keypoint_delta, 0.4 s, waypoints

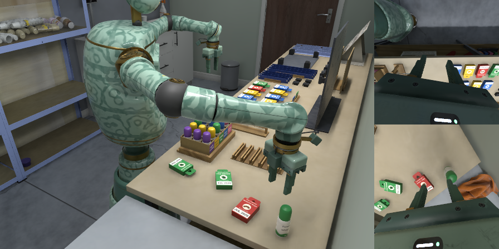R 251 546 652, 1 100 2, 46 2 -89, 50. L 128 507 1565, 0 100 2, 71 -2 71, 50. Base. Camera 697, -1 48 88, 100 2 0

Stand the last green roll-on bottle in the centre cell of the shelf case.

R512519460499501499500500499 L500500500 B500500500
